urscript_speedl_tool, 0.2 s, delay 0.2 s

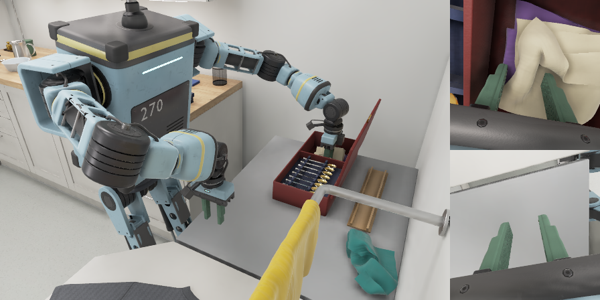R -47 649 738, 1 100 -1, -86 1 51, 34. L 386 712 1135, -1 100 0, 52 0 85, 44. Base. Camera 750, -1 50 86, 100 2 0

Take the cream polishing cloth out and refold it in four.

speedl(in_tool([0.000, 0.000, 0.000, 0.00, 0.00, 0.00]), a=5) # right
rq_move(176) # right
speedl(in_tool([0.000, 0.000, 0.000, 0.00, 0.00, 0.00]), a=5) # left
rq_move(154) # left
set_base([0.000, 0.000, 0.00])
